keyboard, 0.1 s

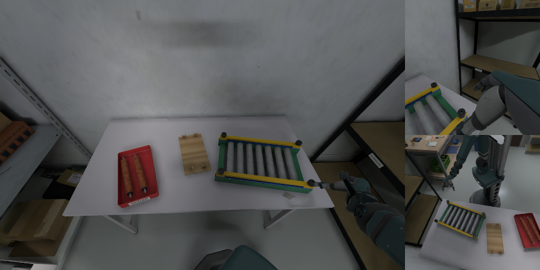R 440 513 237, -14 79 60, 97 0 23, 62, tips 15 -6 124, 15 99 126, 7 43 74. Base. Head 48 49. Camera 742, 0 75 66, 100 0 0

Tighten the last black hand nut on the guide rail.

esc
